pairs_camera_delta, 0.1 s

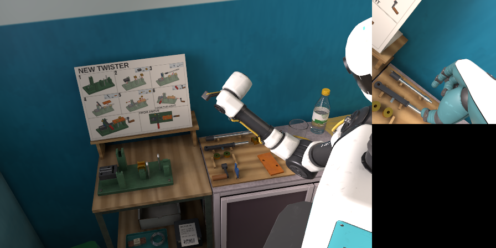R 161 -44 1195, 15 73 67, -18 -65 74, 26, tips 15 18 125, 16 75 126, 6 44 74, -10 41 66, -22 40 59. Base. Camera 911, -7 -81 -59

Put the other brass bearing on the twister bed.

position x=-2 y=+0 z=+1 rotation rx=-0.1 ry=+0.0 rz=+0.0 grip=+1 thumb thumb_x=+0 thumb_y=-1 thumb_z=+0 index index_x=+0 index_y=+0 index_z=+0 middle middle_x=+0 middle_y=+0 middle_z=+0 ring ring_x=+0 ring_y=+0 ring_z=+0 little little_x=+0 little_y=+0 little_z=+0
